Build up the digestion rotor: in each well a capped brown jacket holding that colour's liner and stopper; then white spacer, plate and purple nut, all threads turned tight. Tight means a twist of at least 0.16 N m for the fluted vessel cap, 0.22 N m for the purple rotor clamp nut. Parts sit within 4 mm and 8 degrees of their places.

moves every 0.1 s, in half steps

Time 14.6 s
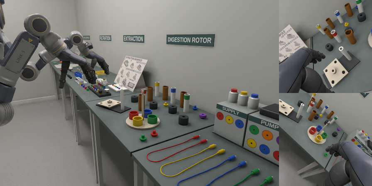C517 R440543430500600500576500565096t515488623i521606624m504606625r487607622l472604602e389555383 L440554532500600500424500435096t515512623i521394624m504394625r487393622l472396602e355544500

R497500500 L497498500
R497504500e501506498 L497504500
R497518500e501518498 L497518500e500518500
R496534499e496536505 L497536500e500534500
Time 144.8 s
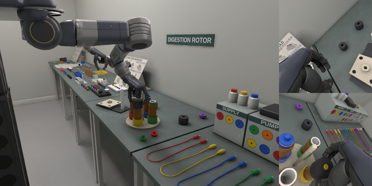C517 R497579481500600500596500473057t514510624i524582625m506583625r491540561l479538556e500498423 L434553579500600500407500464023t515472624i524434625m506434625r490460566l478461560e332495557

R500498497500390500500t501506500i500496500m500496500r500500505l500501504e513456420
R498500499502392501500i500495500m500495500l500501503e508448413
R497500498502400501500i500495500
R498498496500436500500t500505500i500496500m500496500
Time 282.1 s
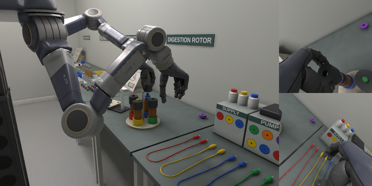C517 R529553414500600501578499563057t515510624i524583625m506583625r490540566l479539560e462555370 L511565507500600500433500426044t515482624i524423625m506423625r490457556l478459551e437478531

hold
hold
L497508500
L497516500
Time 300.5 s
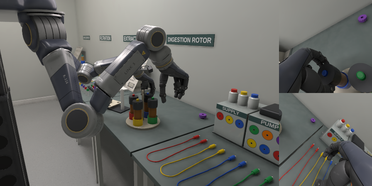C517 R529553414500600500578499563057t515510624i524583625m506583625r490540566l479539560e462555370 L511580507500600500433500426045t515484624i524424625m506424625r490459565l479461558e423551517

Li498517496m499516494r500500497l501500497
Lt504467491i498518497m499516496r500500497l501499498
Lt503472493i498515497m500514496r500500497l501499498
L499506502t503477495i499512498m500511497l500500498
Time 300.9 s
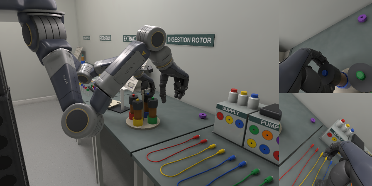C517 R529553414500600501578499563057t515510624i524583625m506583625r490540566l479539560e462555370 L511580507500600500433500426044t515483624i524424625m506425625r490459561l479460555e423551517

L497512500500504500500t502482497i499510499m500508498r500500497l500500498
L497514500500542500500t502486498i499508499m500506499l500500498
L497514500499584502500t501488498i499506499m500505499r500499497l500499498e453518545
L497514500499606502500l500499498e452512554
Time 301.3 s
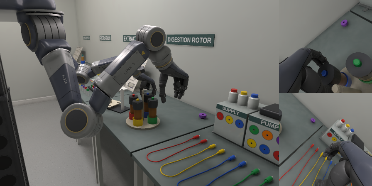C517 R528553414500600501578499563057t515510624i524583625m506583625r490540566l479539560e462555370 L511581507500600500414500449045t515484624i524424625m506425625r490459558l479460553e418553522

L497512500499610502500t501484498i499507499m500506499r500499498e463502549
L496512499500608500500t502477496i499510499m500509499r500499499l500499499e480492543
L496512499500604500500t502471494i499513498m500511498
L494512501499602502500t502472494m500511497r500499499
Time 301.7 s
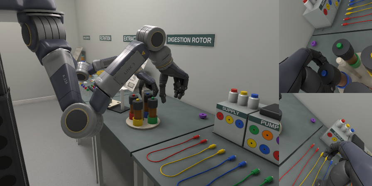C517 R529553414500600501578499563057t515510624i524583625m506583625r490540566l479539560e462555370 L511581507500600501406500535044t515484624i524424625m506425625r490458557l478458551e414551532

L494512501499602502500t501475495
L496512502499600502500t501477495i499512498m500510497
L496512502499598502500t501478496i499511498m500509498
L494508501500586500500t500486498i499507499m500506499
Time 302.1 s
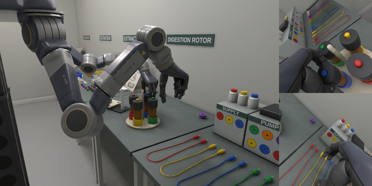C517 R529553414500600501578499563057t515510624i524583625m506583625r490540566l479539560e462555370 L512581507500600500453500588044t516484624i524424625m506425625r490457556l478458551e425539533

L494502501500550500500t500497500i500502500m500502500
L494496501t500501500i500499500m500499500
Lt500502500i500498500m500498500
L495498504500488500500t500503500i500497500m500497500
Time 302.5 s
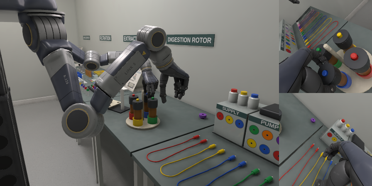C517 R529553414500600500578500563057t515510624i524583625m506583625r490540566l479539560e462555370 L511581507500600500466500594048t516486624i524422625m506423625r490457556l478458551e430534531

L496500502500454500500t500505500i500495500m500495500r500500501l500500501
L494500501500420500500t499503500m500495500r500500503l500501504
L496498499500404500500r500501503l500501503
L497496498500398500500r500502506l501502505e448560483
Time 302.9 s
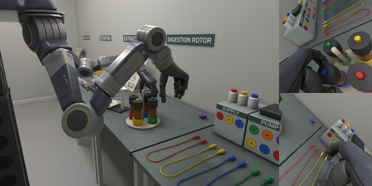C517 R529553414500600500578499563057t515510624i524583625m506583625r490540566l479539560e462555370 L511581507499600500418499558057t515490624i524417625m506418625r490458559l478459554e419545534

L498498499500396500500r500502505l500500503
L498498499501398498500m501500500r500500504l500500503
L500498497501398498500r500500502l500500502
L498500499500394500500t500499500i500501500r500500503l501501503
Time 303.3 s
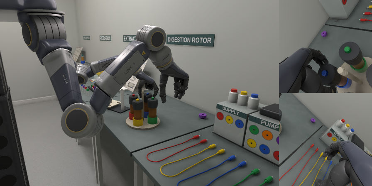C517 R529553414500600501578499563057t515510624i524583625m506583625r490540566l479539560e461555370 L511581507500600500400500494057t515490624i524417625m506417625r490459564l478460558e413554527

L497500500500390500500t500495500i500505500m500505500l501501502
L497500500502390501500
L498498499503418500500t500495500i500505500m500505500e549476462
L498498499503462500500t500496500i500504500m500504500
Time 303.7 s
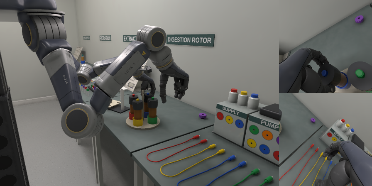C517 R529553414500600501578499563057t515510624i524583625m506583625r490540566l479539560e462555370 L511581507501600500432501427048t514486624i524422625m507422625r490460566l479461560e422552517

L496504502t501499500i500501500m499500500
L496512502t502483497i499507499m500507498r500500498l500500498
L496514502499528502500t504467492i498514497m499514496r500500497
L497510500499572502500t504459487i498519495m500518494l501500497
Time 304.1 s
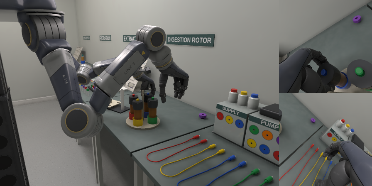C517 R529553414500600501578499563057t515510624i524583625m506583625r490540566l479539560e462555370 L511582507501600500423500437044t515483624i523424625m506424624r490460564l479461558e421552518

L497508500499602502500t503463489i498518496m500517495r500500497
L497508500499610502500t503464489i499519496r500500497l501499497e461506551
L497508500500610500500t502468491i499517497m500515496e478490549
L497508500500606500500t502473494i499514498m500512498r500500497l500500498
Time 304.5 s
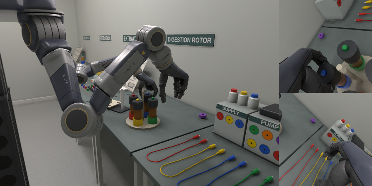C517 R529553414500600500578499563057t515510624i524583625m506583625r490540566l479539560e462555370 L511582507500600500401500511044t515483624i524424625m506425624r491460561l479460555e413553528

L496508499500602500500t501481497i499510499m500508499l500500498
L497508500499602502500t501485498i499508499m500507499r499500497l500500498
L496508502499602502500t500490499i499506500m500505500l500499498
L496508502499600502500t500491499i499505500m500504500r500499498
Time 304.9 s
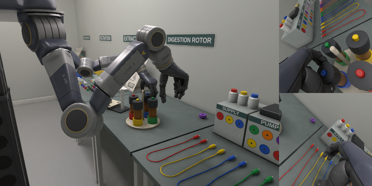C517 R529553414500600501578499563057t515510624i524583625m506583625r490540566l479539560e461555370 L512582507500600501428499570045t515484624i524424625m506424625r490460558l479460553e420545533

L496506502499594502500t500491499i499504500m500503500r500499499
L494500501498562499500t500497500i500502500m500502500
L494492501t500501500i500500499m500500499r500501501l500501501
Lt500502500i500499500m500498500
